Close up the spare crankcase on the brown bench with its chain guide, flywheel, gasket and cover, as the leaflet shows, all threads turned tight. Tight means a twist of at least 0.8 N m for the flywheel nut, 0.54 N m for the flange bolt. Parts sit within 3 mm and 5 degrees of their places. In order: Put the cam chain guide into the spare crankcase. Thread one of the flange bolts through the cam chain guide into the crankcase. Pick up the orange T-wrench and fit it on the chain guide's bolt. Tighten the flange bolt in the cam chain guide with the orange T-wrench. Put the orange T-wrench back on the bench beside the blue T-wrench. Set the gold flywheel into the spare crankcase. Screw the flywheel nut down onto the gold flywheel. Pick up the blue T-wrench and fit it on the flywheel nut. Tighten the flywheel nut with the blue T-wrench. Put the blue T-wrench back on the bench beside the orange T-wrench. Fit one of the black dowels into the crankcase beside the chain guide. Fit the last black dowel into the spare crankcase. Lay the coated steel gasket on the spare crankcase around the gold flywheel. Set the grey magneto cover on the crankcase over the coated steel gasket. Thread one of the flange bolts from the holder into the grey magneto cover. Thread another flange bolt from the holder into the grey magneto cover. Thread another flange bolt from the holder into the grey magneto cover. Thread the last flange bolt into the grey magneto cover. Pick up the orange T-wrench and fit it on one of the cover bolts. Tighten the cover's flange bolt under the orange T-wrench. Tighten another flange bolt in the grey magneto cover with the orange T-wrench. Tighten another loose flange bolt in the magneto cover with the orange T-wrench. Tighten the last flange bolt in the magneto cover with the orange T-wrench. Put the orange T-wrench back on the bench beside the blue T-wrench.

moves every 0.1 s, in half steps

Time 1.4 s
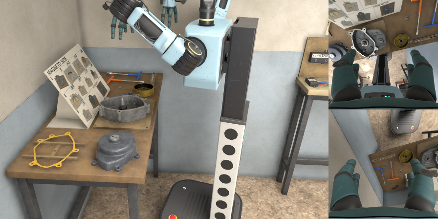C528 R508580654500600500468500405111t519434631i519566631m481566631r481434631e582541658 L453578586500600500533500595112t519566631i519434631m481434631r481566631e467538512

R502498498 L502500496
L500500494
L495504486502502498500
L486512473504502494500e478518475
L477524453505504490500e465532454
L466536432507506488500e454548431
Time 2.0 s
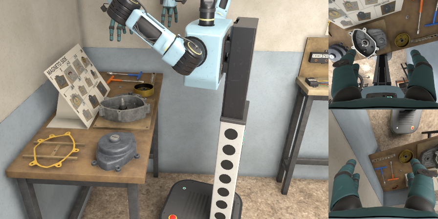C528 R508580654500600500468500405111t519434631i519566631m481566631r481434631e582541658 L451580583503600501533498594112t519566631i519434631m481434631r481566631e464540508

L459550412511508485500e451564409
L456562392513508485500e451582387
L454574374513506487500e462596370
L459584356513504489500e479606355
L467594344512502493500e503610346
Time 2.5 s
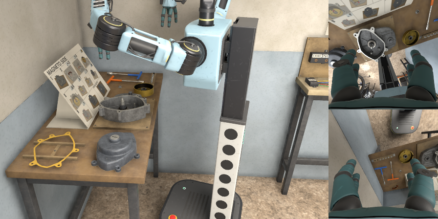C528 R508580654500600500468500405111t519434631i519566631m481566631r481434631e582541658 L442592564512599509537487592112t519566631i519434631m481434631r481566631e455557483

L478596333508498500500e529608342
L492596326504496506500e555594346
L508592325496494508500e577580353
L522582332491492511500e592560368
Re498496498 L531570344485492513500e600542388
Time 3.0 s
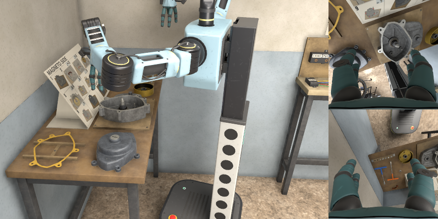C528 R508579654500600500468500405111t519434631i519566631m481566631r481434631e582541659 L439614525509599514535483592112t519566631i519434631m481434631r481566631e467576450

L538558362483494513500e599522408
R502500500 L539544381481496511500e592506426
L536532406481496509500e575498449
L528520430484498507500
L520512459
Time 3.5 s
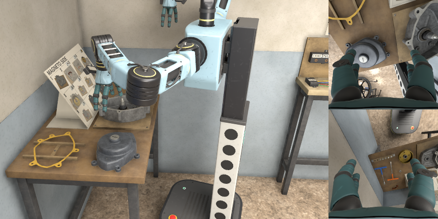C528 R508580654500600500468500405111t519434631i519566631m481566631r481434631e582541658 L446623500500600503533497595112t519566631i519434631m481434631r481566631e486579435

L511504479494500500500
hold
hold
hold
hold
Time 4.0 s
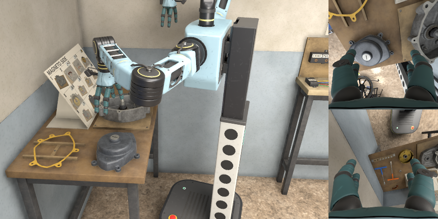C528 R508580654500600500468500405111t519434631i519566631m481566631r481434631e582541658 L448624498500600500533500595112t519566631i519434631m481434631r481566631e488578434

hold
hold
L504498500
hold
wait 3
B500501506
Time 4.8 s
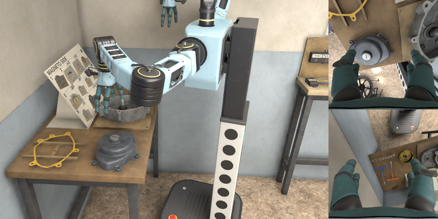C528 R508580654500600500468500405111t519434631i519566631m481566631r481434631e582541658 L448624498500600500533500595112t519566631i519434631m481434631r481566631e488578434

B498503520
B497506538
B495508552
B495509560
B495510561
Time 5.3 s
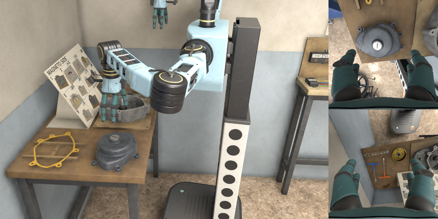C528 R493580642500600500482500402111t519434631i519566631m481566631r481434631e566541657 L456624479500600500519500598112t519566631i519434631m481434631r481566631e506578422

B495509555
B496507542
B498503524
hold
hold
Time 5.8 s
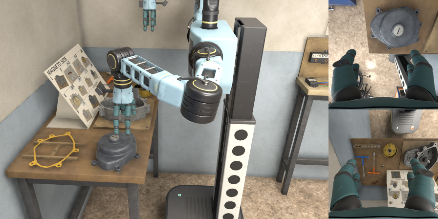C528 R482579629500600500495500400111t519434631i519566631m481566631r481434631e552541655 L467624463500600500506500600112t519566631i519434631m481434631r481566631e522578413

hold
hold
hold
hold
R503502503500496500500
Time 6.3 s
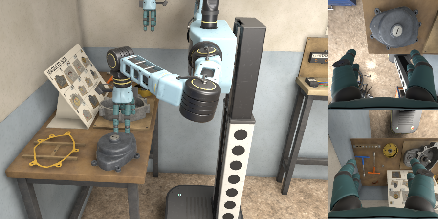C528 R482579630500600500494500400111t519434631i519566631m481566631r481434631e553541655 L466624464500600500506500600112t519566631i519434631m481434631r481566631e522578413

R502506509500490500500
R505514515498478502500e507514508
R508522522498462502500e512522513
R508532528495446503500e515532516
R509542533495432503500e512542521
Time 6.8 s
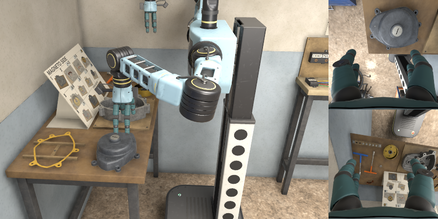C528 R483583634499600498514498401111t519434631i519566631m481566631r481434631e554545657 L466624464500600500506500600112t519566631i519434631m481434631r481566631e522578413

R507554532495418503500e511550523
R506562528495404503500e507558526
R504570521495390505500e502566527
R502574511497378505500e496568526
R496580499496368507500e489568524
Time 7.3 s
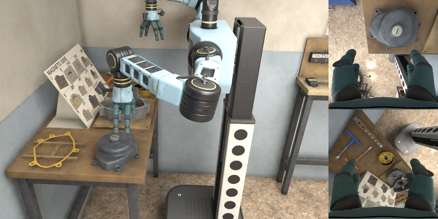C528 R483596639499600493575496434111t519434631i519566631m481566631r481434631e556558662 L466624464500600500506500600112t519566631i519434631m481434631r481566631e522578413

R492580488498360508500e481568522
R487578477498354510500e469568520
R484572468500350510500e462564516
R482566459502350511500e456556513
R481558457502356511500e453546510
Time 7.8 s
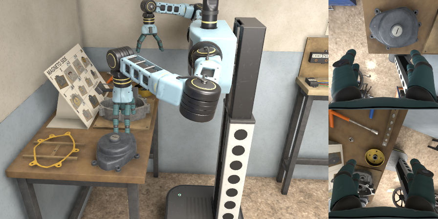C528 R480613635501600492594501534111t519434631i519566631m481566631r481434631e550571666 L466624464500600500506500600112t519566631i519434631m481434631r481566631e522579413

R481550455504364509500e454538506
R485542458505374507500
R488536461507388508500
R489528467507406506500
R491520474505424505500
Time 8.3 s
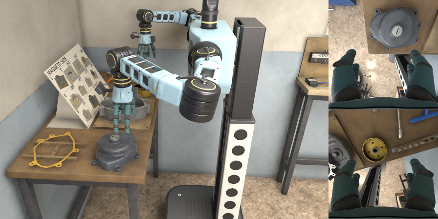C528 R476622626501600498531502595111t519434631i519566631m481566631r481434631e540578667 L466624464500600500506500600112t519566631i519434631m481434631r481566631e522579413

R494512480503444503500
R499506487502466502500
hold
hold
R502500500500498500500
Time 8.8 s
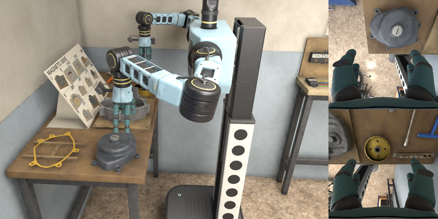C528 R475624623500600500506500600111t519434631i519566631m481566631r481434631e538579667 L466624464500600500506500600112t519566631i519434631m481434631r481566631e522579413

hold
hold
hold
E490498
E465494
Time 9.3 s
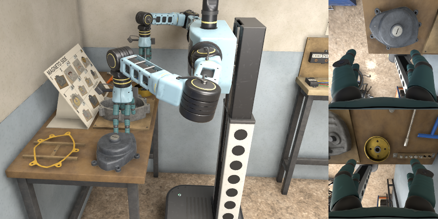C528 R475624624500600500505500600111t519434631i519566631m481566631r481434631e537580667 L466624464500600500506500600112t519566631i519434631m481434631r481566631e522579413

E435489
E415486
E416486
E440490
hold
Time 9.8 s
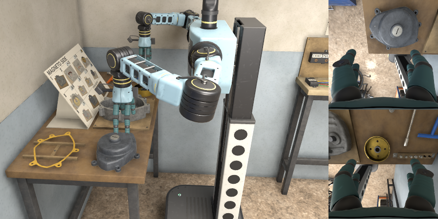C528 R475624624500600500505500600111t519434631i519566631m481566631r481434631e537580667 L466624464500600500506500600112t519566631i519434631m481434631r481566631e522579413

hold
hold
hold
hold
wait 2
B505500500
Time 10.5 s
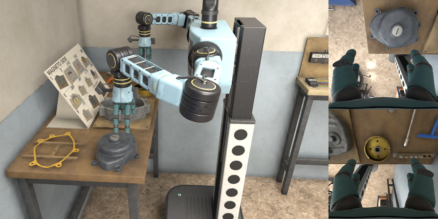C528 R475624624500600500505500600111t519434631i519566631m481566631r481434631e537579667 L466624464500600500506500600112t519566631i519434631m481434631r481566631e522579413

B517500499
B530499499
B541499499
B548499498
B551499498
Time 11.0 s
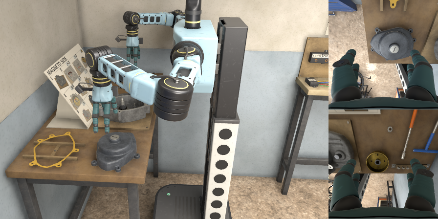C528 R456624626500600500506500600111t519434631i519566631m481566631r481434631e521580668 L446624466500600500507500600112t519566631i519434631m481434631r481566631e505579415

B548499498
B541499499
B531499499
B518500499
hold
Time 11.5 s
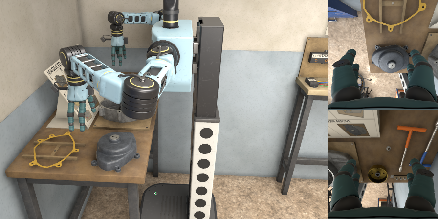C528 R439624627501600500506500600111t519434631i519566631m481566631r481434631e503579670 L429624468501600500507500600112t519566631i519434631m481434631r481566631e486578416

hold
hold
hold
hold
hold
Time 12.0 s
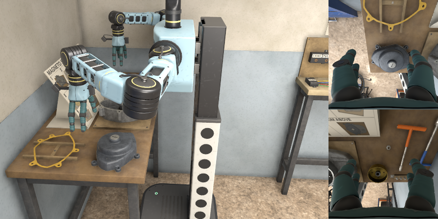C528 R440624627500600500506500600111t519434631i519566631m481566631r481434631e503580670 L430624468500600500507500600112t519566631i519434631m481434631r481566631e485579416

hold
hold
R502488508500502500500t500504500i500496500m500496500r500504500
R498480517500506500500t500512500i500488500m500488500r500512500
R490476531498514500500t500512500
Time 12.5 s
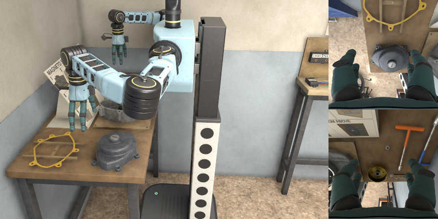C528 R440622629500600500508500600100t519442632i519559632m481559632r481441632e503579670 L430624468500600500507500600112t519566631i519434631m481434631r481566631e485579416

R485478542498520500500t500511500i500489500m500489500r500511500
R481484553498526500500t500511500i500490500m500490500r500510500
R475492561498532500500t500511500i500489500m500489500r500511500
R466500567498536500500t500511500i500489500m500489500r500511500
R456506569497540503500t500511500i500489500m500490500r500510500
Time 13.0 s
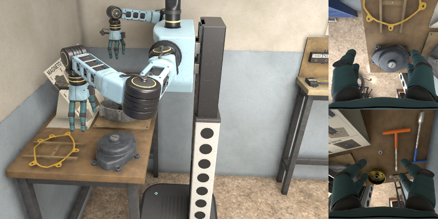C528 R434620641500600497529503596068t519459631i519543632m481543632r481457632e504578670 L430624468500600500507500600112t519566631i519434631m481434631r481566631e485579416

R447512567497542503500t500511500i500489500m500489500r500511500
R440516564498544502500t500512500i500489500m500489500r500511500
R437522557498544502500t500510500i500489500m500489500r500511500
R432526552499544504500t500506499i500490499m500490499r500510499
R429530542499542504500t500503499i500494499m500494499r500506499
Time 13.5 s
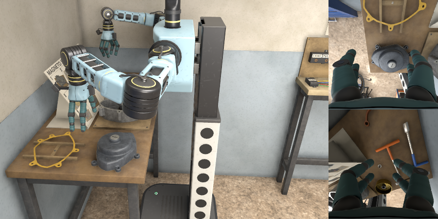C528 R421624654497600495558506581039t519473631i519528631m481529631r481471631e498582669 L430624468500600500507500600112t519566631i519434631m481434631r481566631e485579416

R426534537499540504500t500503499
R424536527499540504500t500508499i500489498m500490498r500510498
R423538523499538504500t500502500i500495499m500495499r500505499
R423538515501536504500t500507498i500487497m500487497r500513497
R426538510501532504500t500496501i500504501m500503501r500497501
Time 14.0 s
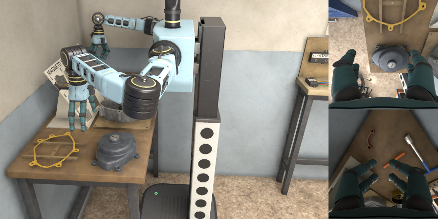C528 R404632659494600494578508562022t519480630i519518629m481519629r481481629e485589666 L430624468500600500507500600112t519566631i519434631m481434631r481566631e485579416

R433538504501530504500
R439536503501526504500
R445534500501524504500
R451532499501520504500
R456530495501518504500
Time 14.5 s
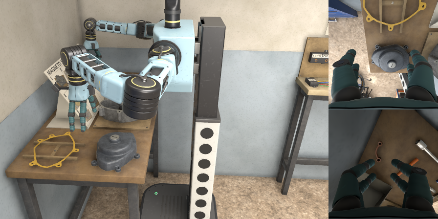C528 R392640660492600495588510547034t519475631i519525631m481525631r481475631e473593660 L430624468500600500507500600112t519566631i519434631m481434631r481566631e485579416

R462528494501516504500
R468526495
R477524497502506502500
R485522497
R491518496
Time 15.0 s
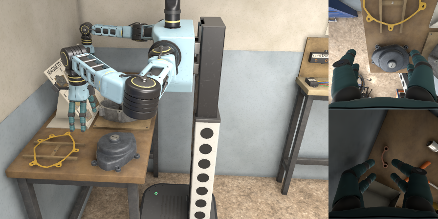C528 R386645660491599496590510541034t519475631i519525631m481525631r481475631e468595655 L430624468500600500507500600112t519566631i519434631m481434631r481566631e485579416

R496512499
hold
R500502500
hold
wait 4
R506498499
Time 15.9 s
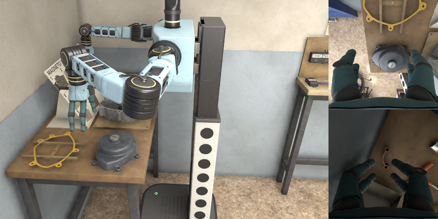C528 R385647659490599496590510541034t519475631i519525631m481525631r481475631e467595654 L430624468500600500507500600112t519566631i519434631m481434631r481566631e485579416

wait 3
R502498500
hold
hold
R500518500497504505500
R500538498496506509500
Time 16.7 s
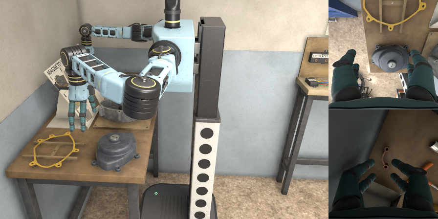C528 R385647659490599496591511541034t519475631i519525631m481525631r481475631e467595655 L430624468500600500507500600112t519566631i519434631m481434631r481566631e485579416

R498556498495508513500
R498556498495506513500
R500542500496504509500
R502524500
hold
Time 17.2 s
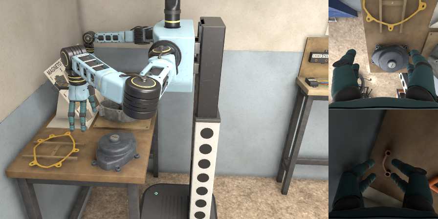C528 R384657659483598493591518537034t519475631i519525631m481525631r481475631e470599656 L430624468500600500507500600112t519566631i519434631m481434631r481566631e485579416

R502502500
hold
hold
R502508500
R502520500
R502528500
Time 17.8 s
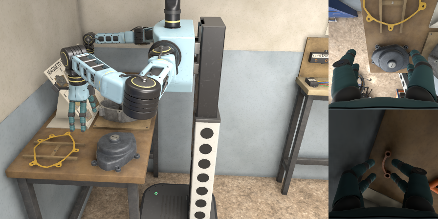C528 R384659659483598493591519537034t519475631i519525631m481525631r481475631e470600655 L430624468500600500507500600112t519566631i519434631m481434631r481566631e485579416

R502530500
R502524500
R504518499t500505500i500495500m500495500r500505500
hold
R502506498t500505500
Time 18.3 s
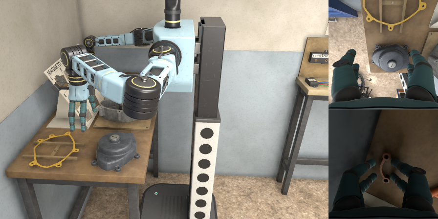C528 R385663659483598493591519537028t519478631i519523631m481522631r481478631e470601655 L430624468500600500507500600112t519566631i519434631m481434631r481566631e485579416

Rt500505500i500496500m500496500r500505500
R498504498498500502500t500505500i500496500m500496500r500504500
Rt500505500m500496500r500504500
Rt500505500i500496501m500496501r500504500
Rt500505500m500497501r500504500
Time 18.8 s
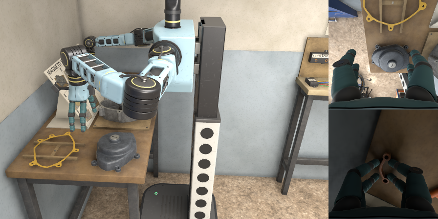C528 R384664659482598493591519537015t519485631i519517630m481517631r481484631e470602655 L430624468500600500507500600112t519566631i519434631m481434631r481566631e485579416

Rt500505500i500497501m500496501r500504500
Rt500505500i500496500m500495500r500504500
Rt500501500i500499500m500495500r500504500
Rm500494500r500505500
Rm500494500r500499500
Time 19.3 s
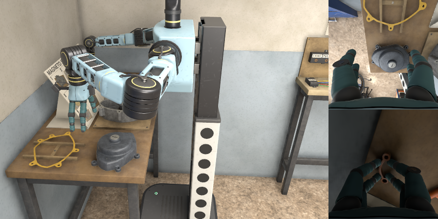C528 R384664659482598493591519537010t519489632i519516631m481512632r481488631e470602655 L430624468500600500507500600112t519566631i519434631m481434631r481566631e485579416

Rm500493500r500499500
Rm500493499
Rt500507497i500491497m500491496r500512496
Rt500513494i500483493m500484491r500522490
Rt500518491i500476488m500478486r500528485
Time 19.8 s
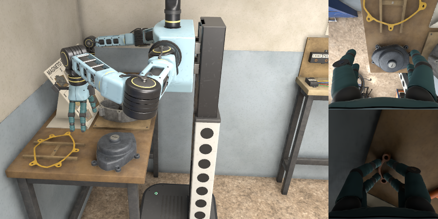C528 R384664659482598493591520537008t519490631i519514631m481508632r481488631e470602655 L430624468500600500507500600112t519566631i519434631m481434631r481566631e485579416

Rr500526487
Rt500514493i500480490m500477486r500524487
Rm500477487
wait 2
R514480499
R526460498
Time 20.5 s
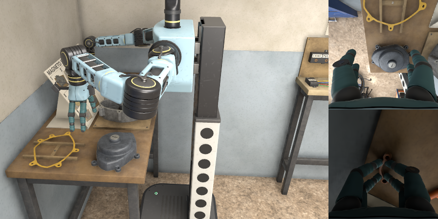C528 R385663659482598493591520537002t519492630i519511629m481508631r481490631e471601655 L430624468500600500507500600112t519566631i519434631m481434631r481566631e485579416

R549440497
R560432495
R540428497i500482492
R504428499
R467446501
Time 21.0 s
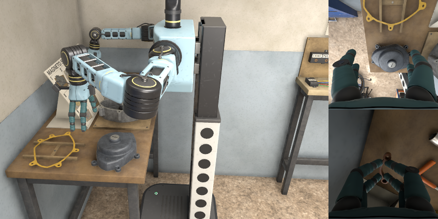C528 R393651659481598493591520537002t519492630i519510630m481508631r481490631e479596662 L430624468500600500507500600112t519566631i519434631m481434631r481566631e485579416

R451472501
R457498501
R474514502
R490516500
hold
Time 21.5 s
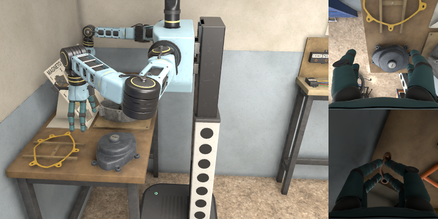C528 R384648659482598492591519537002t519492630i519510630m481508631r481490631e471597657 L430624468500600500507500600112t519566631i519434631m481434631r481566631e485579416

R500504500
hold
hold
hold
hold
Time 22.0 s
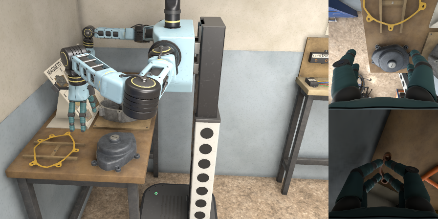C528 R384649659482598493591520537002t519492630i519510630m481508631r481490631e471597657 L430624468500600500507500600112t519566631i519434631m481434631r481566631e485579416

B499500500
B491500500
B477500500
Rt499513494m501476486 B461501501
B449501501
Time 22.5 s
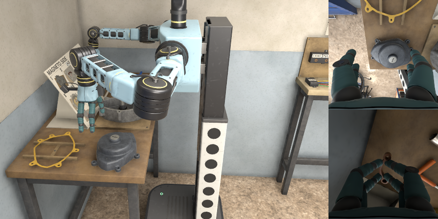C528 R391650659482598493591519537002t519492630i519510630m481508631r481490631e480597656 L437624468501600500507500600112t519566631i519434631m481434631r481566631e495578415

B444501501
B446500501
R496504499 B454500501
B467500500
B484501500
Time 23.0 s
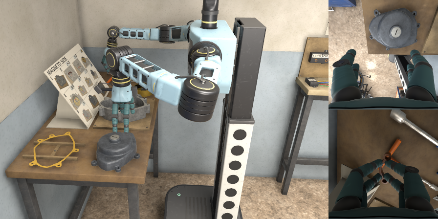C528 R419649656481598493591520537002t519492630i519510630m481508631r481490631e504597654 L465623465500600500507500600112t519566631i519434631m481434631r481566631e520579414

hold
hold
hold
hold
hold
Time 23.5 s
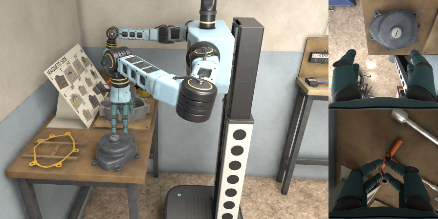C528 R419649656482598493591520537002t519492630i519510630m481508631r481490631e505597654 L465624465500600500507500600112t519566631i519434631m481434631r481566631e521579413

hold
hold
hold
R515480486500502500500
R533458472500504500500
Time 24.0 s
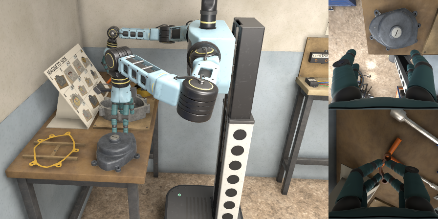C528 R420648655482598493591520537002t519492630i519510630m481508631r481490631e506597654 L465624465500600500507500600112t519566631i519434631m481434631r481566631e521579413

R558446447500506500500
R575448422500508500500
R588458395500510500500
R592466378498512500500
R592474366498514498500
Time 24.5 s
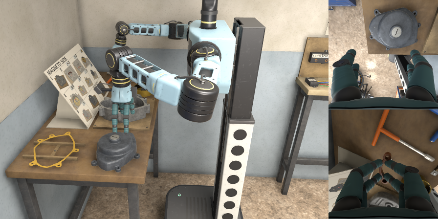C528 R434639639480598495593520531002t519492630i519510630m481508631r481490631e518593661 L465624465500600500507500600112t519566631i519434631m481434631r481566631e521579413

R588480358498514498500
R581484354497512497500
R574488349498512498500
R567492344498512498500
R560496342498512498500
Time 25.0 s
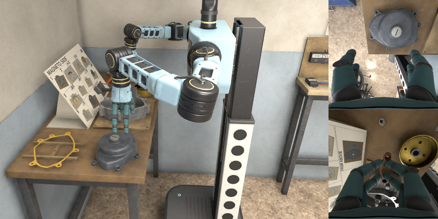C528 R451636605480598497596520521002t519492630i519510630m481508631r481490631e517595660 L465624465500600500507500600112t519566631i519434631m481434631r481566631e521579413

R554498341498512498500
R547500340498512498500
R541504340498512500500e396534406
R536508343498512500500e397514402
R530514354498510500500e405492402
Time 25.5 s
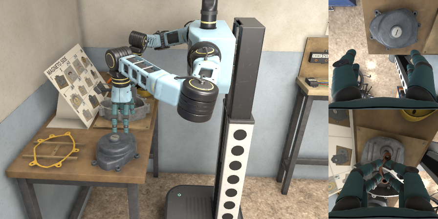C528 R460637571480598498597520512002t519492630i519510630m481508631r481490631e497603644 L465624465500600500507500600112t519566631i519434631m481434631r481566631e521579413

R525518370498508500500e420488403
R519522389498508500500e436484414
R513526411e453490426
R509530437498504500500e472498447
R506530460
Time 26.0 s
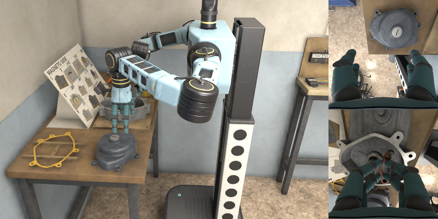C528 R463642550480598499598520507002t519492630i519510630m481508631r481490631e484601626 L465624464500600500507500600112t519566631i519434631m481434631r481566631e521579413

R504522481t499512494i501483491m501475485
R502514491
hold
hold
hold
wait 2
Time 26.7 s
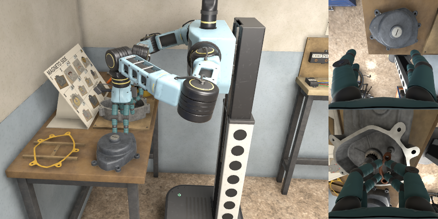C528 R463645548480598498598521507002t518492630i519510630m481508631r481490631e483602624 L465624465500600500507500600112t519566631i519434631m481434631r481566631e521578413

hold
R503500505
Ri501483491m501475485r501524486
hold
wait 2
R504508501500496500500
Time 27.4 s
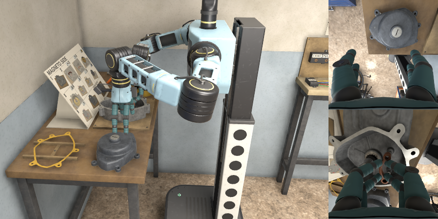C528 R463645548480598498598521507002t518492630i519510630m481508631r481490630e483602625 L465624465500600500507500600112t519566631i519434631m481434631r481566631e521578413

R506516501500492500500
R509524502500490500500
R509526502500490500500
R507524503
R504518501
